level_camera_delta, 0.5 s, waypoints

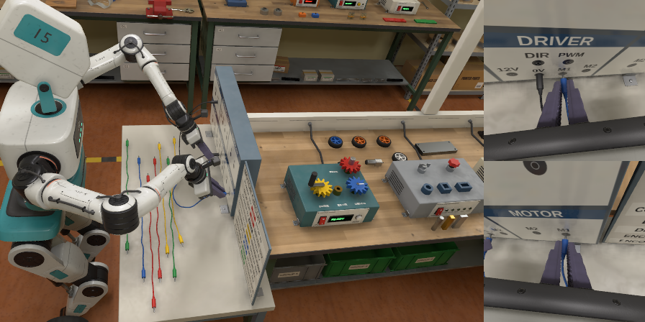R 73 1108 993, 52 80 31, 19 25 -95, 10. L 35 1133 1188, 60 80 -11, 18 -26 -95, 11. Base. Camera 1204, 9 68 72, 99 -13 0

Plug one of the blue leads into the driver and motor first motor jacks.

R522498501501500496491 L521498509502499497489 B500500500
